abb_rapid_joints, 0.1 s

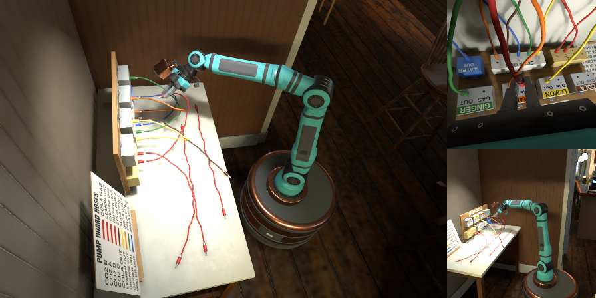R joints 37 5 93 43 54 -65, 740 -361 240, 73 14 -67, -18 98 1, 13. Camera 908 649 1229, -28 -52 -81, -94 31 12
MoveAbsJ [37.3,5.1,93.3,43.4,54.1,-65.3], vmax, fine, tool0;
g_MoveTo 13.5;

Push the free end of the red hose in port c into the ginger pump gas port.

MoveAbsJ [38.3,9.7,88.4,40.1,49.8,-59.0], vmax, fine, tool0;
g_MoveTo 0.0;
